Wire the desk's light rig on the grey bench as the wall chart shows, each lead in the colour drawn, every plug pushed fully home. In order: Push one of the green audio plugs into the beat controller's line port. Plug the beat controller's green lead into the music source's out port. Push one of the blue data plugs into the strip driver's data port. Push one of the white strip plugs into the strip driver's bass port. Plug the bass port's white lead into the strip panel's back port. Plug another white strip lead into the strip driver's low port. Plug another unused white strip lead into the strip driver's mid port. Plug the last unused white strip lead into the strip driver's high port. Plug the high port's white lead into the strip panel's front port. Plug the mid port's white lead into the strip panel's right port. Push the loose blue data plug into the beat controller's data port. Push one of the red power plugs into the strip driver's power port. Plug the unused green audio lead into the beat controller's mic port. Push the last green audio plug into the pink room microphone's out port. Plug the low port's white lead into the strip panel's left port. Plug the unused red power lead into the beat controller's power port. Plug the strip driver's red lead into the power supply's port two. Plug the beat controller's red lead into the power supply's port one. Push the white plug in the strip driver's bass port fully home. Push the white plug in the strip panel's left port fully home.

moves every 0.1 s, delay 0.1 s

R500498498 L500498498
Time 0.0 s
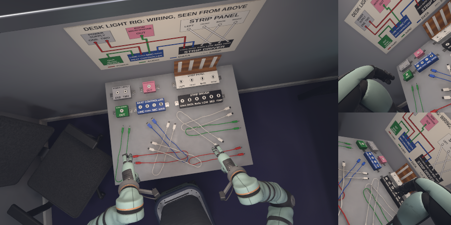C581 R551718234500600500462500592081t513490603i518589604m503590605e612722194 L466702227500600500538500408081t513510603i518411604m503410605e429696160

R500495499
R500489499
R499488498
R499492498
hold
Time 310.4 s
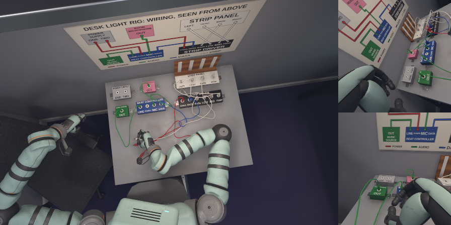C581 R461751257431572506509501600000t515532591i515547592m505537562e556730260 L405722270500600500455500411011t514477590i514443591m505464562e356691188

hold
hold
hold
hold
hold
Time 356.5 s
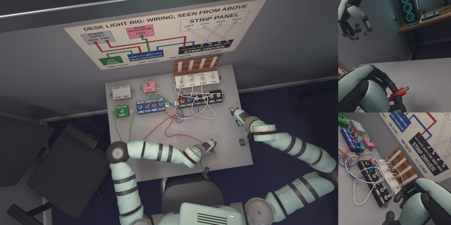C581 R571738280500600500453500588011t514522590i515556592m506536562e647698225 L548759244526594480438501422001t515472590i516453592m505463553e448706239

R448510504501491500500 L448486501508509510500
R449510504500491501500 L448488503508510510500
R449511504500491501500 L448489505509510510500
R449512504501491501500 L448490507510510509500
R450514504501491500500 L448491509510510509500
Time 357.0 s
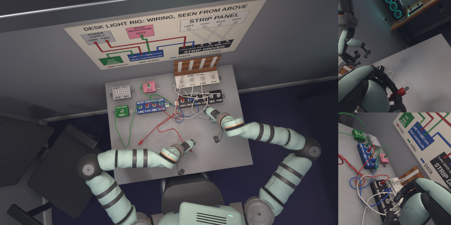C581 R542744283500600499439501579011t514522590i515556592m506536562e629704246 L519752247507600493425501434001t515472590i516453592m505463553e426695225

R451515504501491500500 L449491512510510509500
R451516505501490501500 L450491515511510509500
R453520505501490501500 L451491518512510508500
R456524504501490501500 L453491520512509508500
R464524503501491501500 L455491522512509507500
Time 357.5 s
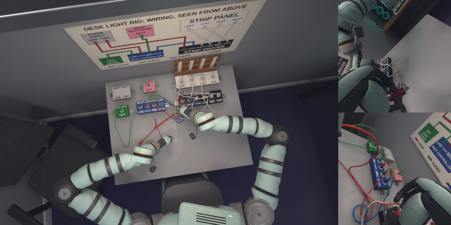C581 R515754286501600500425501567011t514522590i515556592m506536562e605713257 L491748255493599515413501450001t515472591i516453592m505463553e409694206

R479522502501495501500 L456492525512510507500
R492516501500498501500 L458492528512510507500t502484491i503515490e492501483
R499506500 L460492530513509506500t502483490i503516489
L462493533513509505500t503483490
L464495535512509504500
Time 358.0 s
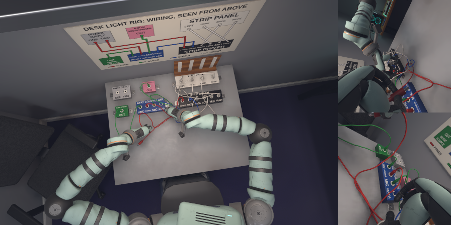C581 R503764287500600499420501559011t514522590i515556592m506536562e595721259 L466744271487591538406500466001t515472591i515453592m505463553e402696193

L465497538512509504500
L467498540512508504500
L470499541513508503500
L472500541513509503500
L474504542513509502500
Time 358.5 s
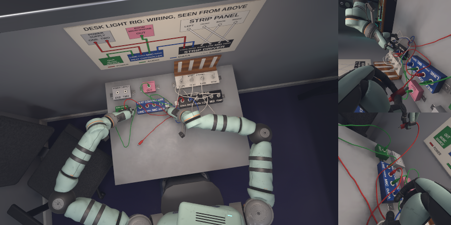C581 R503764287500600500420500560011t514522590i515556592m506536562e595721259 L447742293490580559401501483001t515472591i516453592m505463553e402703197

L477508544513508502500
L481516543514509502500
L488525541515510501500
L496536533515509500500e529550531
L505545522514508500500e531554523
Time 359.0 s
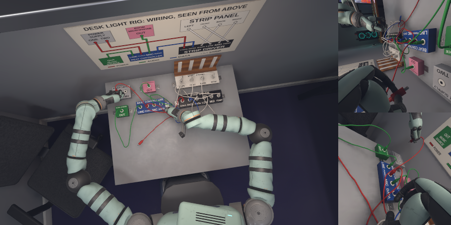C581 R503764287500600500420500560011t514522590i515556592m506536562e595721259 L435749318502563578400501502001t516472591i516453592m505463553e410721213

L510544511511506500500e529546516
L510534504e521530509
L508519500502501501500
L505507498t501484491i503515490
Lt501489494i502511493m500499499
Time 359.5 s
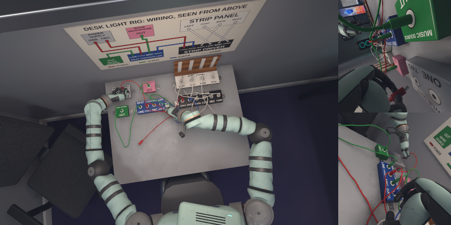C581 R503764287500600500420500560011t514522590i515556592m506536562e595721259 L437769325510550586401500511001t516472591i516453592m505463553e421740220

L502498499500499500500t501492496i502508495
hold
hold
Li500509495
hold
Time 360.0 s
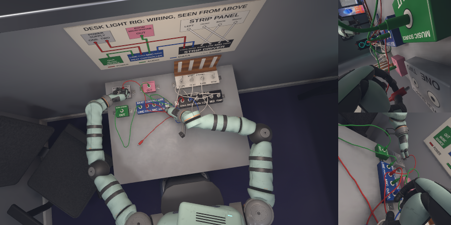C581 R504764287500600500420500560011t514522590i515556592m506536562e595721259 L438769325509550586401500511002t516472591i518453593m505462552e421741219

hold
hold
Li497509494
hold
L503502497505500498500
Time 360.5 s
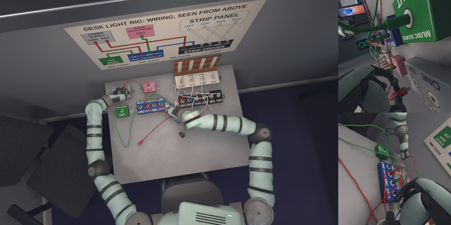C581 R503764287500600500420500560011t514522590i515556592m506536562e595721259 L438769325509550586401500511002t515472591i520453593m505462552e421741219

L505506496511500495500
L504506496509500495500t502491495
L502504497e509512501
L501503498501500500500
L501503499t502491495
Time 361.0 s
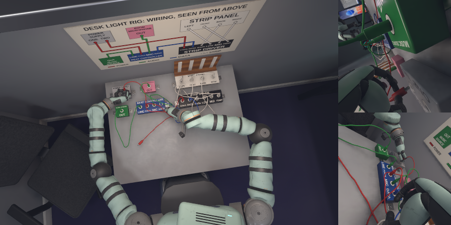C581 R503764287500600500420500560011t514522590i515556592m506536562e595721259 L439772324512540591401505511002t516472591i519453592m505462552e422748217

L502501499t503490495
Lt503489495i498510494
Lt504487493i499512492
Lt504485492i499514490
Lt505483491i499515489
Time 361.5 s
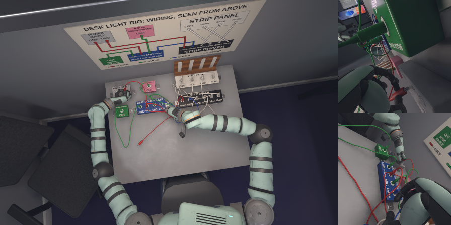C581 R504764287500600500420500560011t514522590i515556592m506536562e595721259 L439773324512540591401504511002t515473591i520454592m505462552e423749217

Lt504487493i501511493
Lt502490494i501507496
hold
hold
Lt500490495
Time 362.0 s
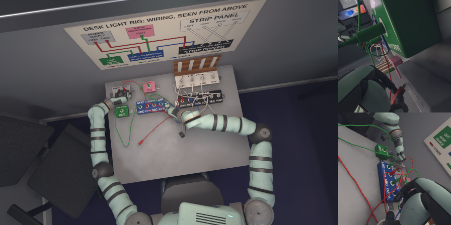C581 R504764287500600500420500560011t514522590i515556592m506536562e595721259 L439774324512540591401504511003t518473591i515454592m505462552e423749217

L501497498
L502494498
L503492499
hold
L502496498
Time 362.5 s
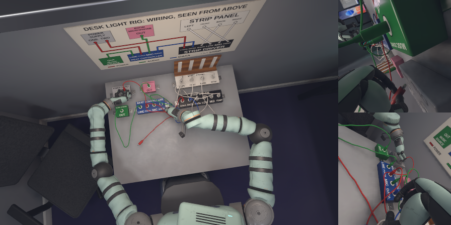C581 R503764287500600500420500560011t514522590i515556592m506536562e595721259 L439772324512540591401504511003t518473591i515453592m505462552e422748217

L501497498
hold
L501499500
L500501506
L499503511
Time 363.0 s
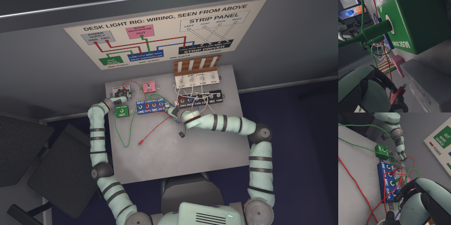C581 R503764287500600500420500560011t514522590i515556592m506536562e595721259 L439772325512540591401504511003t518473591i515453592m505462552e422748217

L500502509t499489494i502508495
L500499506t499487493i502510494
L496498502t499489494i502509495
L494498498t499490495i500508495
L495498494
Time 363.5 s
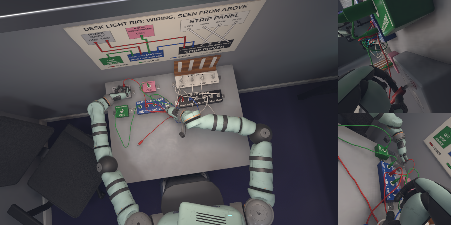C581 R504764287500600500420500560011t514522590i515556592m506536562e595721259 L438773329512540591401504511003t517472591i518453593m505462552e429744224

L497498490
L501498488
L506498489i502509495e495512490
L509498491t501488494i502511494
L512498495t501491495i502509495
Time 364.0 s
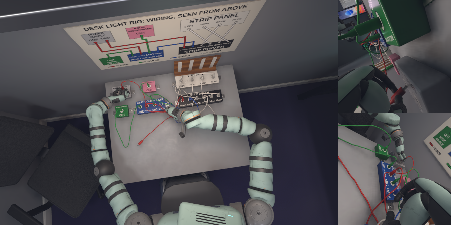C581 R503764287500600500420500560011t514522590i515556592m506536562e595721259 L437773326512540591401504511003t516472591i515453593m505462552e425748219

L512498500t501490495i501510494
L510498504t501491495i499509494
L507498507
L504498508t501491496
L500498509
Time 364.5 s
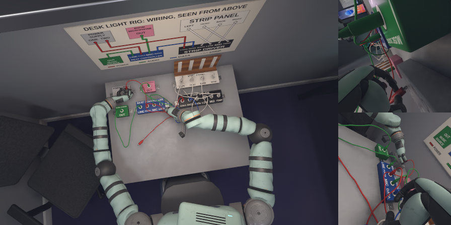C581 R503764287500600500420500560011t514522590i515556592m506536562e595721259 L441774327512540591401504511002t515472591i518453593m505462552e426749220

L496497508
L494497504
L492497500
L491498496t502491495i500509495
L492498493t502490494i501509494
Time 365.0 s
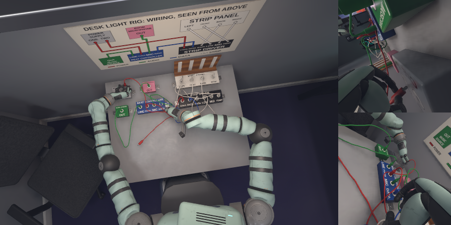C581 R504764287500600500420500560011t514522590i515556592m506536562e595721259 L438773331512540591401504511003t515472591i517453593m505462552e431744226

L495498490t502490495i501508495
L498497489
L503495492i500510494
L507493496i501508495
L509493499
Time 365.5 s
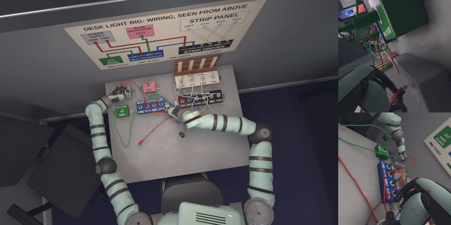C581 R503764287500600500420500560011t514522590i515556592m506536562e595721259 L436773328512540591401504511003t516473591i515453592m505462552e427747222

L509494499
hold
hold
hold
hold
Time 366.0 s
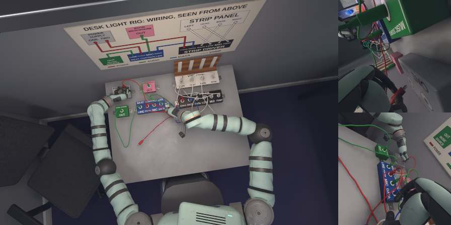C581 R503764287500600500420500560011t514522590i515556592m506536562e595721259 L439772328512540591401504511003t516473591i515453592m505462552e427748221

L502498499
L504497498
hold
hold
hold
L501499496505501502500
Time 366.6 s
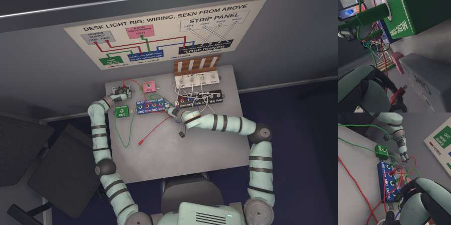C581 R504764287500600500420500560011t514522590i515556592m506536562e595721259 L439771328512540591401504511003t516473591i515453592m505462552e426748221

L501500494509501505500
L500500493511500506500t500490495i502509495
L500500493510500505500
L501501495507501503500t500488494i502511494
L501502497t500491495i501509495
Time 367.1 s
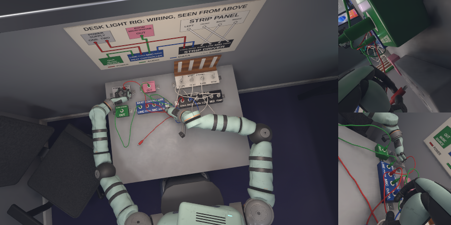C581 R503764287500600500420500560011t514522590i515556592m506536562e595721259 L439772326510527596401495512003t516473591i516453592m505462552e425753216

L501502499
L501502499
Lt501490495
L501500498
Lt502488494i502511494
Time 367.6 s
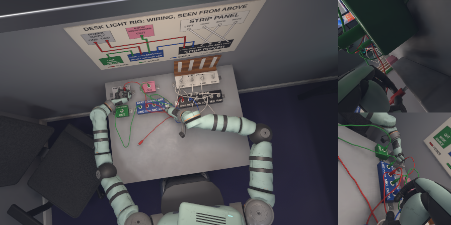C581 R504764287500600500420500560011t514522590i515556592m506536562e595721259 L439773325511525596401494513003t515473591i515453593m505462552e426755216

Lt502486492i502512492
Lt503485492i503514491
Lt503484491i501516489
Lt503482490i502517488
hold
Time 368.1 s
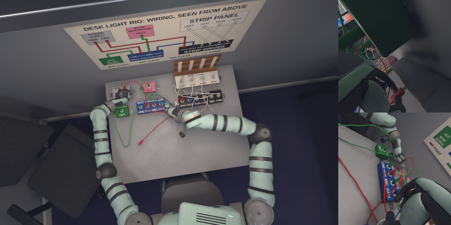C581 R504764287500600500420500560011t514522590i515556592m506536562e595721259 L439774325511525596401494513002t515472591i516453593m505462552e426755215

hold
L501499498t503484491i503515489
L500499498t503488493i503512492
L500500497t502489494i502510493e499497501
L500500497t503487493i503512492
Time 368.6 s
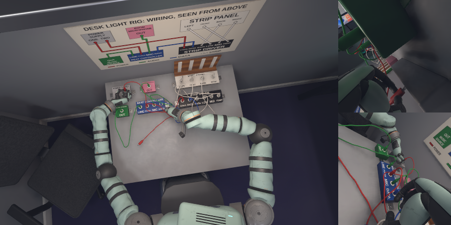C581 R504764287500600500420500560011t514522590i515556592m506536562e595721259 L439774325511525596401494513003t515472591i515453593m505462552e425755215

L499500497t502486492i503514491
L500501497t503484491i504515490
L500501497t503482489i504517488
Lt503481488i505518487
hold
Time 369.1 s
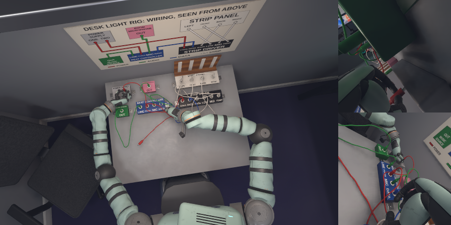C581 R504764287500600500420500560011t514522590i515556592m506536562e595721259 L438774324510525596401494512003t516472591i515453593m505462552e424754214

hold
L500501498501500499500t503474481i506523479m500501501
L500502498502500498500t504473479i507525477
L500503498502500497500t504472478i507526476
L500504498503500497500
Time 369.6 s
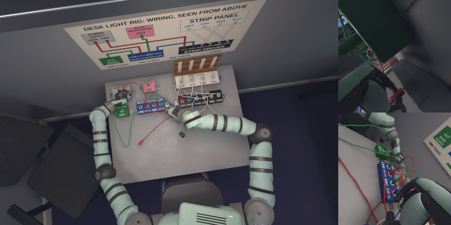C581 R504764287500600500420500560011t514522590i515556592m506536562e595721259 L438774324511523597401495512002t515472591i515453593m505462553e425755214

L500504498503500497500
L500504498502500498500i507526475
L500505498501500499500e507505503
R500499500 Le508505503
L500506499
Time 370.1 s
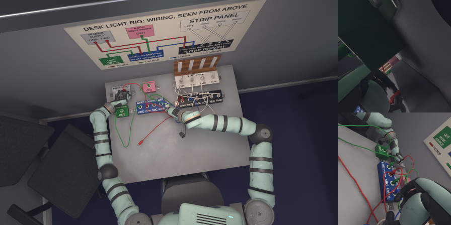C581 R504764287500600500420500560011t514522590i515556592m506536562e595721259 L438775324512518598401499512002t515472592i515452593m505463553e427757214

hold
L500506499
L500506499
L500506499
L500507499
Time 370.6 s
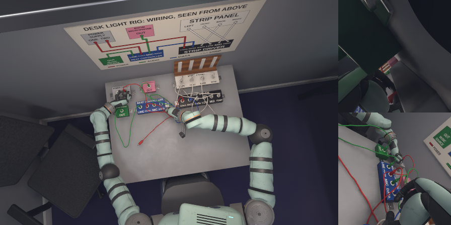C581 R504764287500600500420500560011t514522590i515556592m506536562e595721259 L438775324512519598401499512000t513470591i515452593m505463553e428758215

hold
L500508499
hold
L500508499
hold
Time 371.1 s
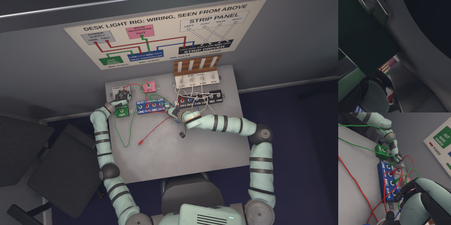C581 R504764287500600500420500560011t514522590i515556592m506536562e595721259 L438776324512520597401498513000t513470591i515452593m505463553e428757215

hold
hold
hold
R505495504 L501502499t503485491i504516490
R511491507 L501499499t501500500i500501500
R513489508 L502498499t500501500i500499500
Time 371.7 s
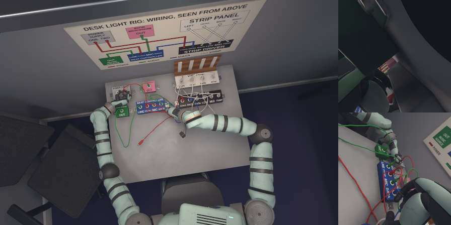C581 R505763288500600500420500560011t514522590i515556592m506536562e596721259 L438777324512521597401497513000t513470591i515452593m505463553e428757215

R513488508 L502496498t500502500i500498500
R513488507 L502487498502499497500t500502500i500498500
R514489507501499500500 L501473496502499496500t500503500i500498500
R514489507 L502460492t500508501i499492499m500501503
R513490506500500500500 L503452488500499499500t501506499m500500505
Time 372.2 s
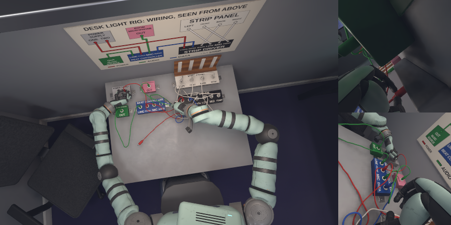C581 R511758293500600500419500559011t514522590i515556592m506536562e602718258 L438771324512519597401501512005t513473591i515449593m505463553e426758213

R508493503 L504453484499496499500i499495498m500500505e476488484
L505458481497492500500t501500499i500499499m500500505
R501499499 L507466480495488500500m500500504
L508474481494485500500m500500503
L509480482493485499500m500500502
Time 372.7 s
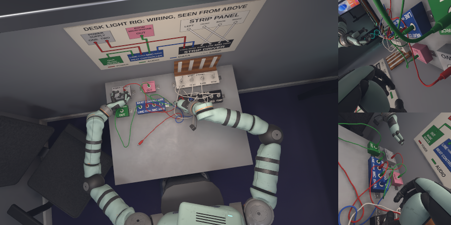C581 R515755295500600500419500559011t514522590i515556592m506536562e604716258 L440749315499524597400501499013t514478590i514443592m505463560e411750202

L509483481493485498500
L510486481493485498500
L510488482493484498500
L508490483493483498500
L507492483493483497500
